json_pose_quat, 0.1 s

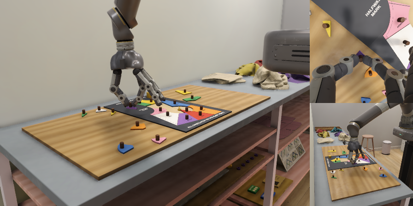R 619 201 82, -3 -3 -100, -70 -71 4, 6, tips 0 -17 175, 30 107 171, 0 12 178, -30 103 173. Base. Camera -153 670 315, 77 -58 -26, -60 -80 -3
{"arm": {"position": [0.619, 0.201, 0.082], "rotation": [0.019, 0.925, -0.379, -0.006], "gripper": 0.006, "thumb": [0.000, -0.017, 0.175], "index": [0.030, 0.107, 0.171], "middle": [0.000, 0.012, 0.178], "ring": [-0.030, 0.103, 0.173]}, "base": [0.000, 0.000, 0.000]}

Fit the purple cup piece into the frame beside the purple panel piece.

{"arm": {"position": [0.610, 0.178, 0.092], "rotation": [0.021, 0.969, -0.246, -0.006], "gripper": 0.000, "thumb": [0.000, -0.008, 0.172], "index": [0.030, 0.102, 0.173], "middle": [0.000, -0.002, 0.172], "ring": [-0.030, 0.098, 0.175]}}
